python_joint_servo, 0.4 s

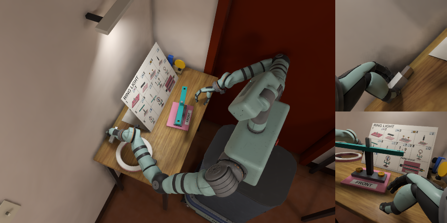R joints -1 76 -25 128 59 -24 60, 360 -230 50, -4 61 -79, 99 10 2, 34, tips 13 16 105, 20 62 105, 6 63 105. L joints 49 27 -34 69 18 -62 73, 686 208 17, 29 5 -96, -94 -17 -29, 17, tips 13 -23 104, 20 -54 105, 5 -53 105. Torso joints 218. Base. Camera 121 570 1364, 25 -42 -87, -86 -52 1
right.servo_j([-0.022, 1.323, -0.440, 2.240, 1.035, -0.425, 1.045])
right.gripper.move(0.034)
right.move_thumb(0.013, 0.016, 0.105)
right.move_index(0.020, 0.062, 0.105)
right.move_middle(0.006, 0.063, 0.105)
left.servo_j([0.853, 0.476, -0.602, 1.202, 0.312, -1.086, 1.280])
left.gripper.move(0.017)
left.move_thumb(0.013, -0.023, 0.104)
left.move_index(0.020, -0.054, 0.105)
left.move_middle(0.005, -0.053, 0.105)
torso.move(0.218)
base.move(0.000, 0.000, 0.000)

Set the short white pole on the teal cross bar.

right.gripper.move(0.035)
right.move_thumb(0.012, 0.015, 0.105)
right.move_index(0.020, 0.063, 0.105)
right.move_middle(0.005, 0.063, 0.105)
left.servo_j([0.847, 0.483, -0.593, 1.230, 0.321, -1.104, 1.280])
left.gripper.move(0.002)
left.move_thumb(0.015, -0.044, 0.097)
left.move_index(0.019, -0.045, 0.102)
left.move_middle(0.004, -0.042, 0.100)
